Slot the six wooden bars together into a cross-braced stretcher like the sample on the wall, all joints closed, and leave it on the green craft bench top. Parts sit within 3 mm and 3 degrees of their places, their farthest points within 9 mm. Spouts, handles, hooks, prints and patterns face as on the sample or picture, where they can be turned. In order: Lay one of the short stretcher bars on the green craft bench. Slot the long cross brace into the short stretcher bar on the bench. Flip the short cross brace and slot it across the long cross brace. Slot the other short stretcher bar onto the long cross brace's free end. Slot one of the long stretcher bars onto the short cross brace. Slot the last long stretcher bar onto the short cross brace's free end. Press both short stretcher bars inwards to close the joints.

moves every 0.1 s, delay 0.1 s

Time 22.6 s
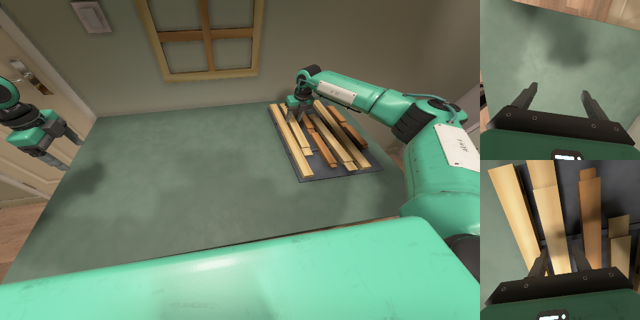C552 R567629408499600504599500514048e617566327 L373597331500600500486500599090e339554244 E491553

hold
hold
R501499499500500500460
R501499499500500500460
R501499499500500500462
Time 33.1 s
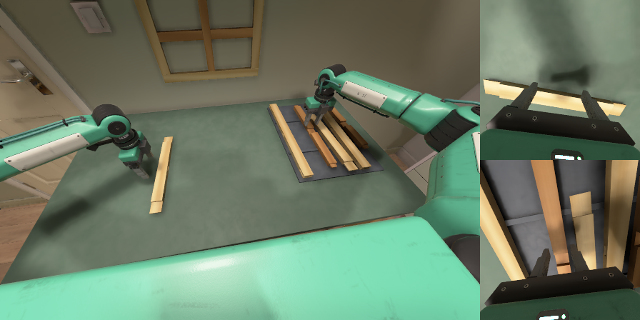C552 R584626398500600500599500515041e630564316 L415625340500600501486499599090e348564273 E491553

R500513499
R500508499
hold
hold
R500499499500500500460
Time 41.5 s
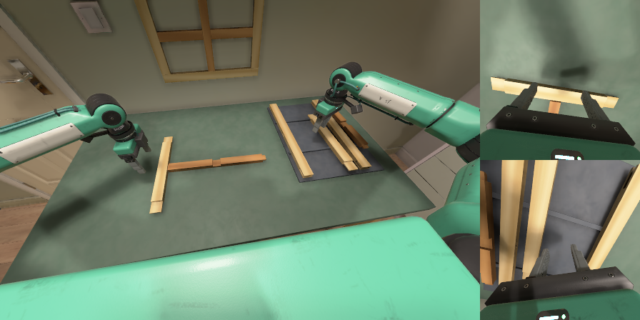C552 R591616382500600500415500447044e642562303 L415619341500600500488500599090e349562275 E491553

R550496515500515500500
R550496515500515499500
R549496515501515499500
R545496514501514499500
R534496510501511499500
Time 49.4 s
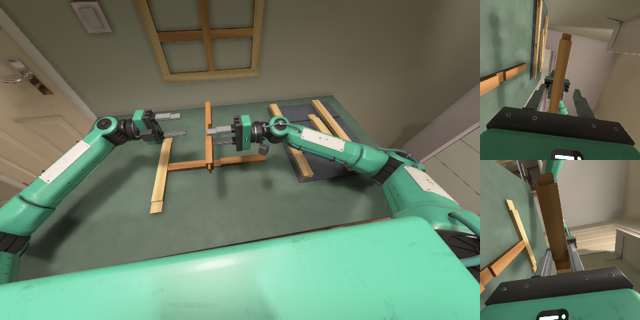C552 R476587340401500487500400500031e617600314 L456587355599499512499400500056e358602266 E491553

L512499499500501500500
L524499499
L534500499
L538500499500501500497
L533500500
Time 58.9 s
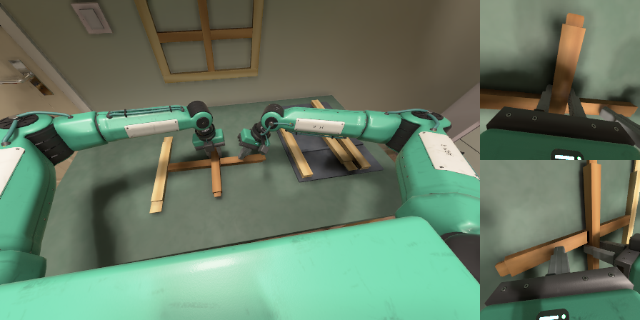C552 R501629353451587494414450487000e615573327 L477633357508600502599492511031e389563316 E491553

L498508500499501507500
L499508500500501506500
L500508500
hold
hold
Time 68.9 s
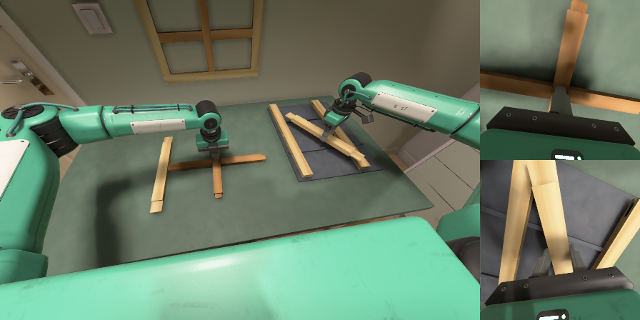C552 R590620371500600498427498432037e646557298 L478631352500600500599500513000e392560318 E491553

R485500498500481500500
R485501498500481501500
R486501499500481501500
R486500498500481501500
R486500498500482500500e496498506
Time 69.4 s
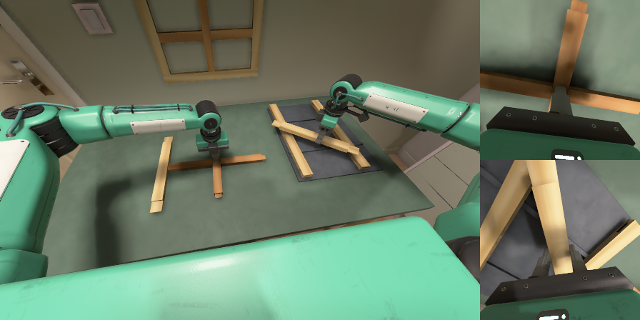C552 R583621370499600498455498411037e644558301 L478631352500600500599500513000e392560318 E491553

R486501498500482500500e495498507
R485501498500481501500e495500507
R485501498500481501500e496499506
R486500498500481501500
R486500498500481500500
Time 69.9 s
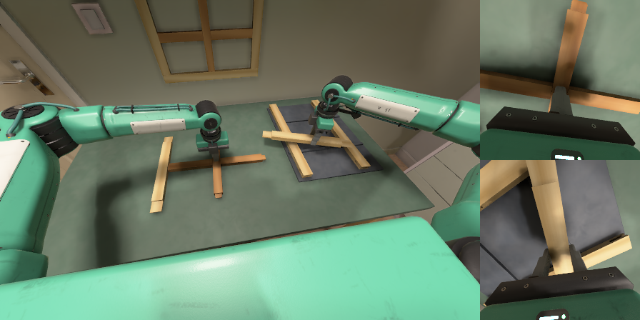C552 R575621369499600499489499401037e641557305 L478631352500600500599500513000e392560318 E491553

R486501498500482500500
R486501498500482501500
R486501498500481501500
R485501498501481500500
R485501498501481500500
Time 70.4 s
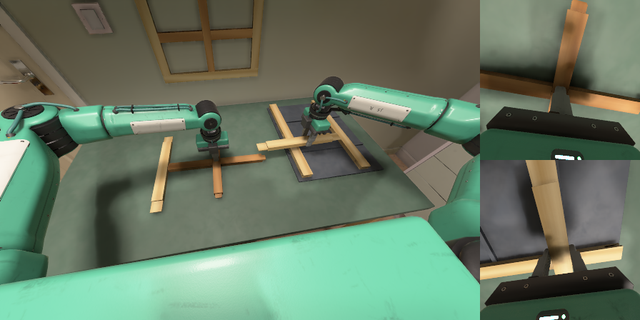C552 R568622367499600499525499403037e639558308 L478631352500600500599500513000e392560318 E491553

R486501498500482501500
R486500499500482501500
R486500499500481500500
R486501498500481500500
R486501498500481500500
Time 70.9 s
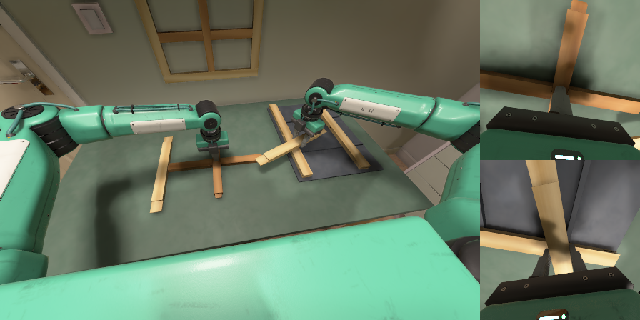C552 R561622366499600499557500418037e635559312 L478631351500600500599500513000e392560318 E491553

R486501498500481500500
R486501498500482500500e494497507
R486501498500482501500
R486500498500481501500
R486501498500481500500
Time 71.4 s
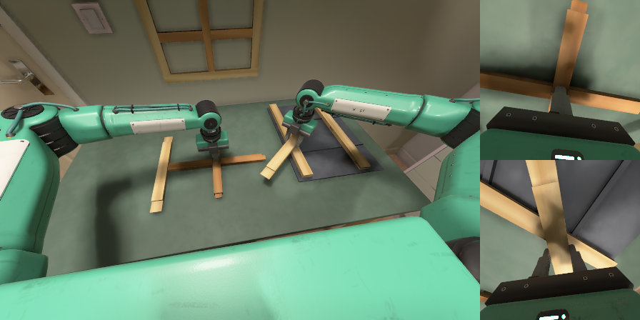C552 R554622365499600500582501443037e632558316 L479631351500600500599500513000e392560318 E491553

R486501498500481500500
R486501498500481500500
R485502498500482500500
R484503498500482500500
R484505498500481500500
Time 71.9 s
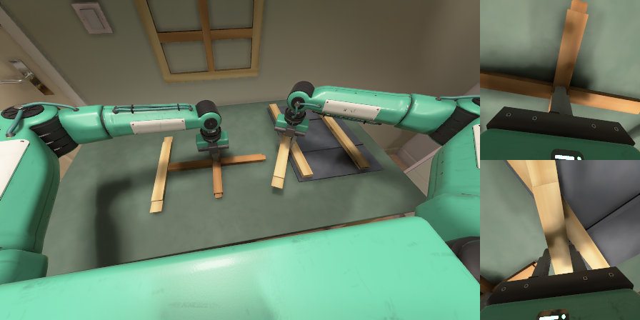C552 R546623364499600500597501475037e627559321 L479631351500600500599500513000e392560318 E491553

R483508497500481501500
R483513497500482501500
R483518497500485500500e487504510
R484521498500489500500
R489514499
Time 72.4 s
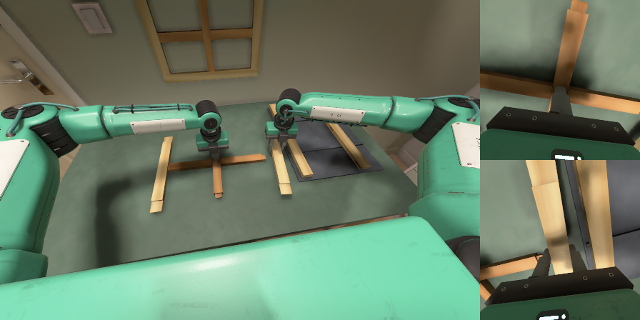C552 R537630362499600500600501507037e621562325 L479631351500600500599500513000e392560318 E491553

R497505499500499500500
R500500500
hold
hold
R499501501
R498502502500499499500
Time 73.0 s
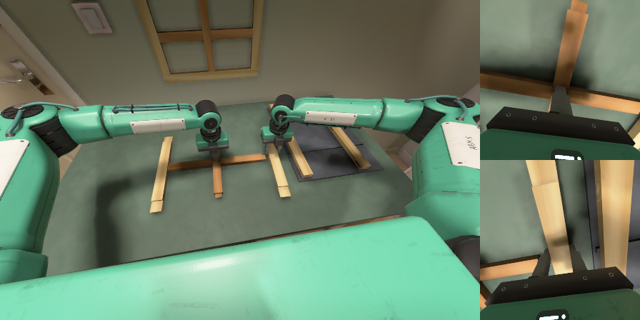C552 R535632362498600500600502510037e620562326 L479631351500600500599500513000e392560318 E491553

R497503503
R497504504500499499500
R497504504
R497503503500499500500
R496502502
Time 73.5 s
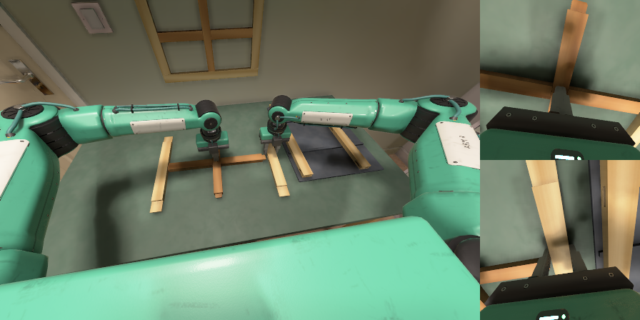C552 R534634364499600500599500511037e618563327 L479631351500600500599500513000e392560318 E491553

R495502501
R494502500
R494502499
R494502499
R494502499
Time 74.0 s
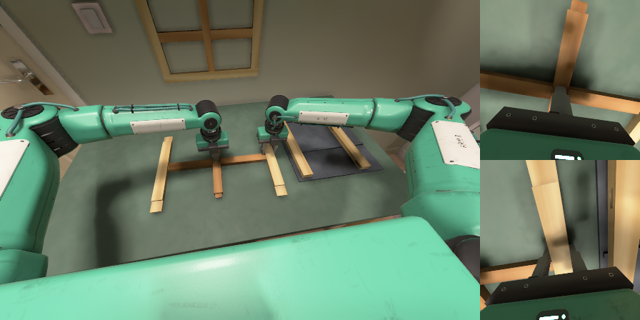C552 R531634364499600500599501512037e616563329 L479631352500600500599500513000e392560318 E491553

R494502499
R494502499
R495502500
hold
R498502500
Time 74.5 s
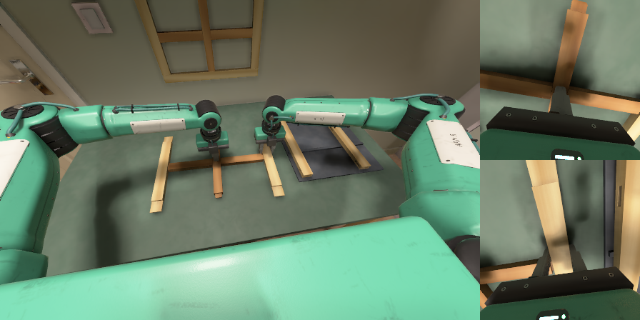C552 R529634363499600500599501512037e614563330 L479631352500600500599500513000e392560318 E491553

hold
hold
R499503500500500500513
hold
hold
hold
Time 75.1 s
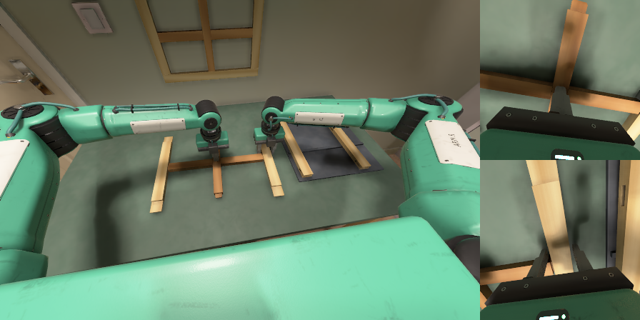C552 R529635363499600500599501512050e614564330 L479631351500600500599500513000e392560318 E491553

R500493501
R500480501
R506472500
R515471500
R528477500
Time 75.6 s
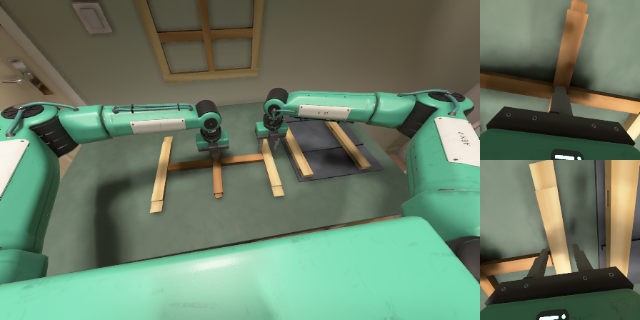C552 R532624363499600501599501512050e618559328 L479631351500600500599500513000e392560318 E491553

R541487500
R550494498499499500500
R553496498e536495468
R553496499e533495467
R552496499e530496467
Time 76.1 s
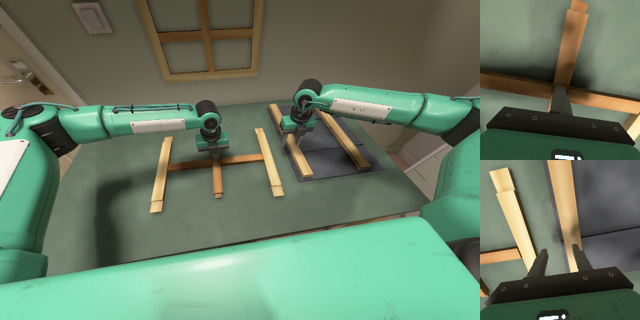C552 R558620362499600500599501513050e636557312 L479631351500600500599500513000e392560318 E491553

R552497498
R552496498500499499500
R552496499
R552496499
R552496499
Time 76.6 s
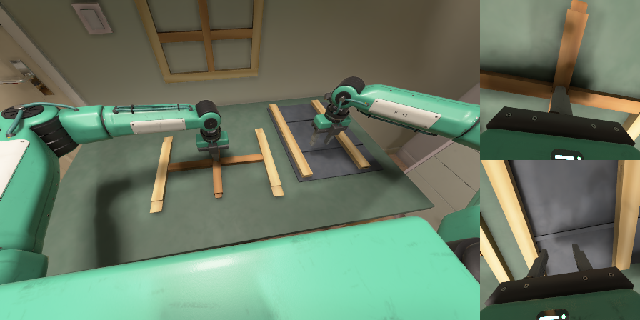C552 R586618361500600500599500514050e649556293 L478631352500600500599500513000e392560318 E491553

R552496499
R552496498500499500497
R551496498
R544497499
R532498500
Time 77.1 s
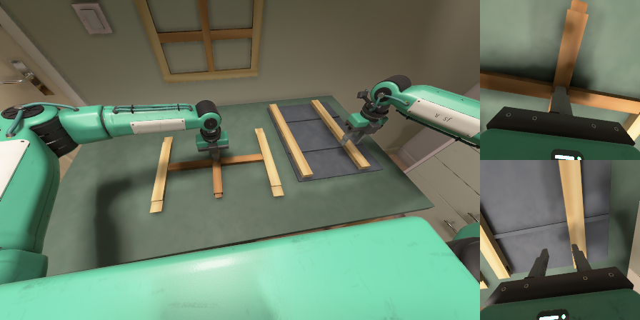C552 R613616360499600501599501515047e656556277 L478631352500600500599500513000e392560319 E491553

R519499500
hold
hold
hold
hold
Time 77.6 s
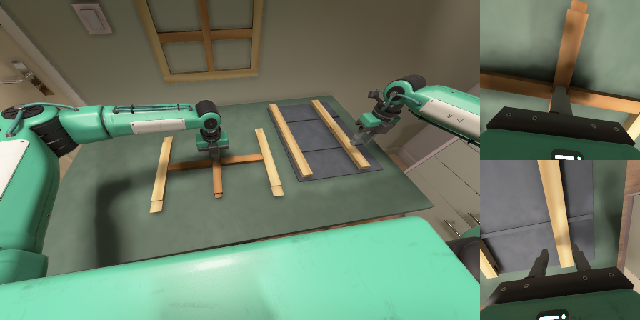C552 R618615359499600501599500515047e656556275 L478631352500600500599500513000e392560318 E491553

hold
R498501513
R496503527e491498527
R494505540e486498537
R494506547500500499500e482500543
R493507550e478501545
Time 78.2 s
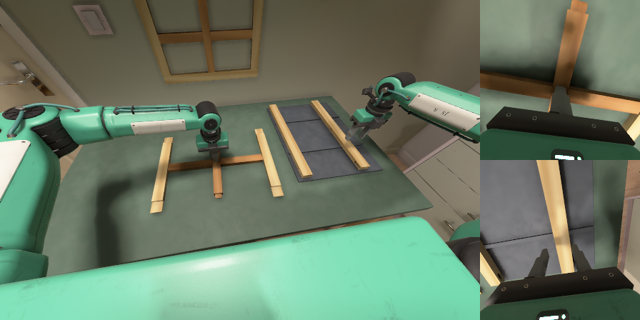C552 R617618372499600500599501515047e651556289 L478631352500600500599500513000e392561319 E491553

R493506551
R493506551
R493507548
R494507538
R496509527
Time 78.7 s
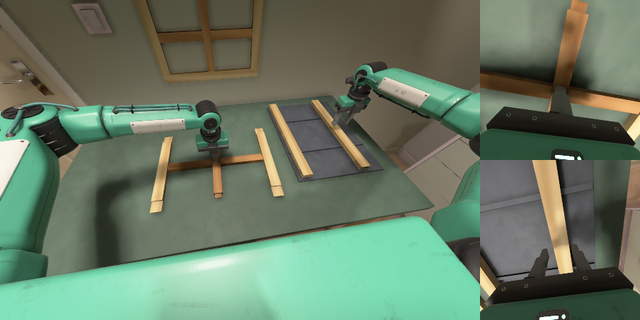C552 R614621398500600500599500515047e637557310 L478631351500600500599500513000e392560318 E491553

R498513514500500499500
R499515505
R501515500
R501509499
R501503500e500497499
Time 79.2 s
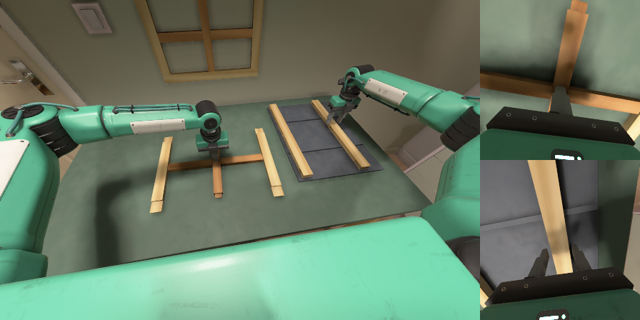C552 R614628403500600499599500515047e634560313 L478631351500600500599500513000e392560318 E491553

hold
hold
hold
R498504501500501500500
R497507501500501501460
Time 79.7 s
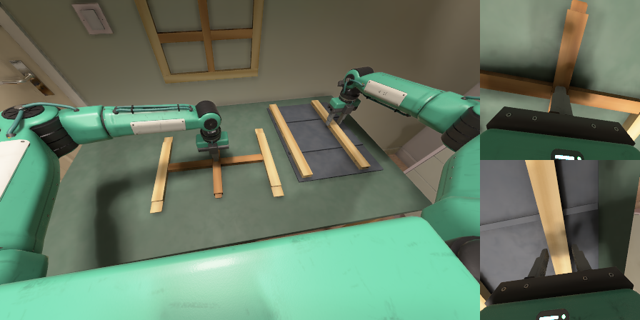C552 R614628403500600500599500515047e634559314 L478631351500600500599500513000e392560318 E491553

R497506500500501501460
R498502500500500500462
R499502500500500500500
hold
hold
R498490499
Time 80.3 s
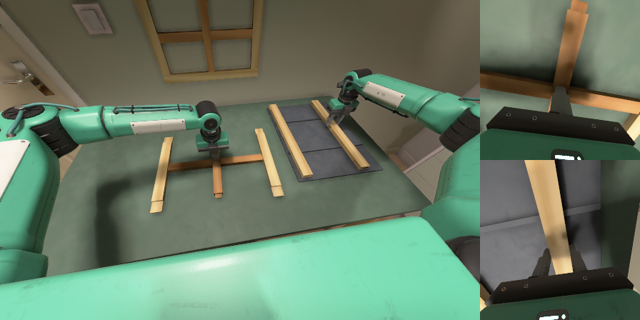C552 R614630403500600500599500514037e634560314 L478631352500600500599500513000e392560318 E491553

R496478497500501500500
R488473491500504500500
R478477482500507500500
R469487473500511500500
R462497467499514500500
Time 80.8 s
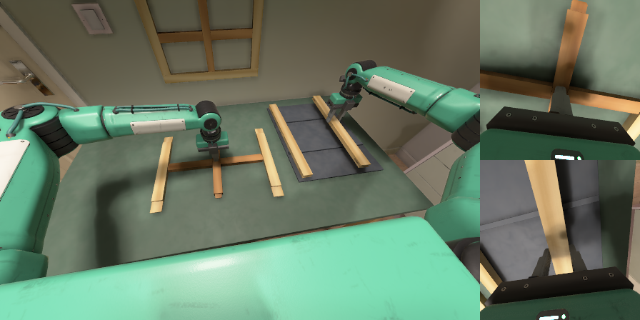C552 R607620398500600501600500506037e638556309 L478631351500600500599500513000e392560318 E491553

R459501465499515500500
R458501465499515501500
R458501465500515501500e504498495
R459502465500515500500e502498498
R459502464499515500500e500499501
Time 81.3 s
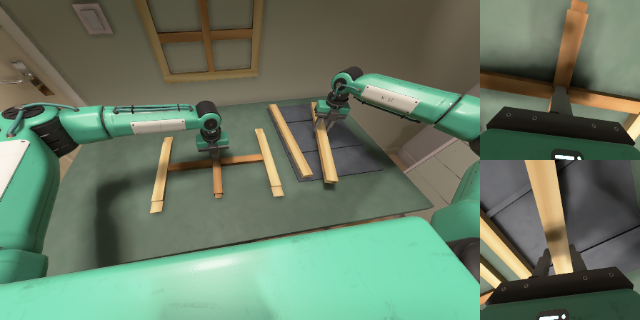C552 R585620379500600501597500477037e641556305 L478632351500600500599500513000e392561318 E491553

R458502464499514501500
R458501465499514501500
R458501465499515500500
R458502465499515500500
R458502465500515501500
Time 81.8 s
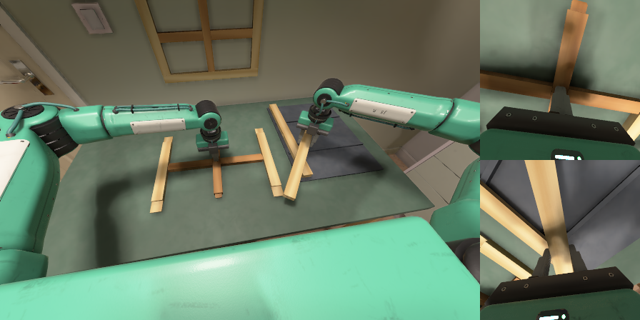C552 R563620360500600501587500451037e639556308 L478631352500600500599500513000e392560318 E491553

R459501465500515501500e486499516
R459501464499515500500
R459501465499515500500
R459502465500515501500
R459501465500515501500
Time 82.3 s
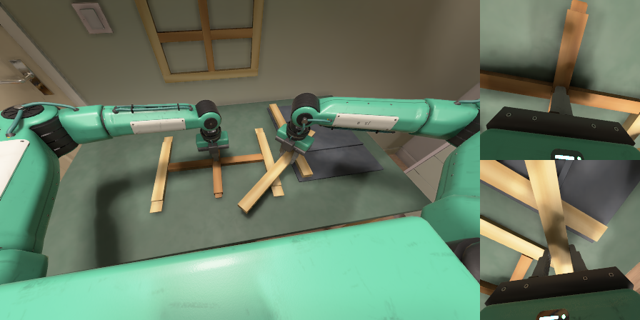C552 R541621341500600501570501428037e629557319 L479631352500600500599500513000e392560318 E491553

R459501465499515501500
R459501465499515500500e462503528
R459501465500515500500e458504528
R459501465500515501500e454506526
R459502465500515501500e451506525
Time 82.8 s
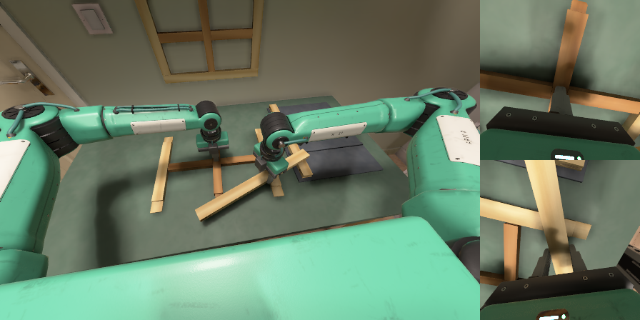C552 R519623321500600501547501412037e608561334 L479631352500600500599500513000e392560318 E491553

R459502465500515501500
R459502465499514501500
R461508466499514501500
R464515469500514500500
R473520476500511500500
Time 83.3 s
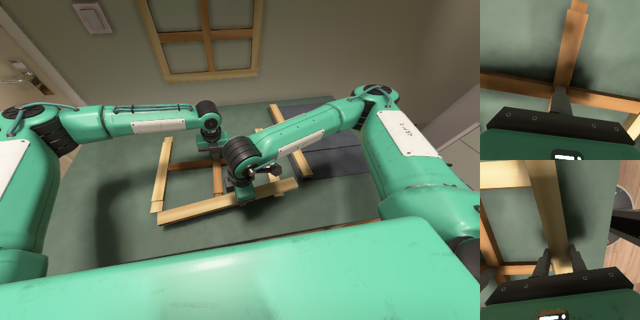C552 R497625303499600501521501402037e578567344 L479631352500600500599500513000e392560318 E491553

R483521485500506501500
R493514493500503501500
hold
R500500501
hold
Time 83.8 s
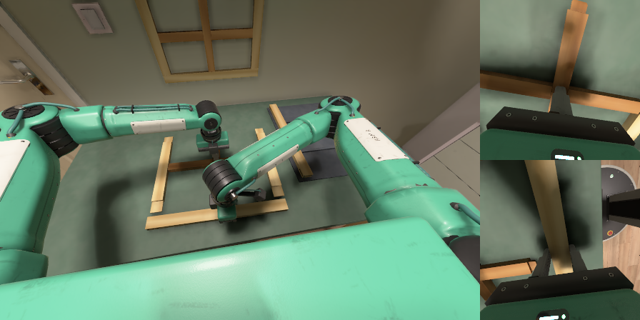C552 R491632297499600502512502401037e570572344 L479631352500600500599500513000e392560318 E491553

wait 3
R501500501
hold
R501499501
hold
hold
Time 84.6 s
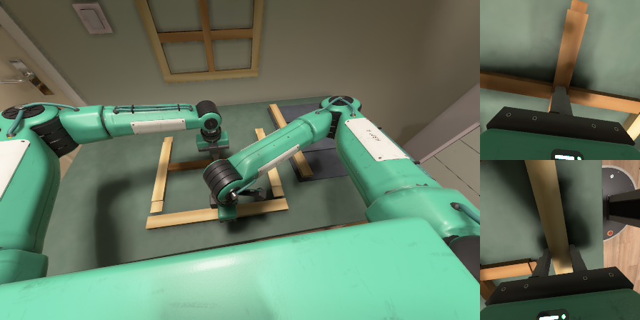C552 R491632297499600502512502401037e571572344 L479631352500600500599500513000e392560318 E491553

hold
R501501501499500501500
R501503502
R501504504498500500500
R501503505498500500500
R500502505
